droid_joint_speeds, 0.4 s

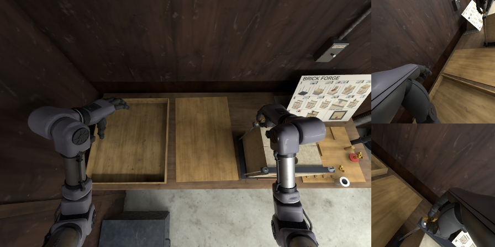R joints 3 17 122 18 -85 4, 476 -319 302, 3 0 -100, 99 11 3, 4, tips 15 34 124, 22 59 126, 5 45 63, -12 43 56, -28 40 51. L joints 9 20 131 36 -100 -8, 451 271 361, 0 0 -100, -86 50 0, 96, tips 15 25 117, 27 -118 116, 5 -119 117, -17 -119 114, -42 -113 95. Torso joints 786. Base. Head 0 68. Camera 216 0 934, 37 0 -93, 0 -100 0

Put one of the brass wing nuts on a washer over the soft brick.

[-0.02, -0.01, -0.02, -0.01, 0.04, -0.01, 1.00, 0.000, 0.000, 0.000, 0.000, 0.000, 0.000, 0.000, 0.000, 0.000, 0.000, 0.000, 0.000, 0.000, 0.000, 0.000, 0.00, 0.00, 0.00, 0.00, 0.00, 0.00, 0.00, 0.000, 0.000, 0.000, 0.000, 0.000, 0.000, 0.000, 0.000, 0.000, 0.000, 0.000, 0.000, 0.000, 0.000, 0.000, 0.000, 0.000, 0.000, 0.000, 0.00, 0.00]
